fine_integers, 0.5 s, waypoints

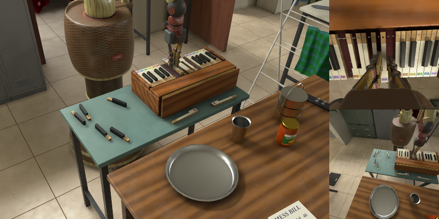R 511 140 147, 1 0 -100, -1 -100 0, 11. Base. Camera 1565 -721 975, -61 47 -64, 59 81 4
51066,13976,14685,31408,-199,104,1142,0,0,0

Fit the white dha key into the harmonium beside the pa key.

51028,13984,13662,31404,-199,109,0,5,12,0
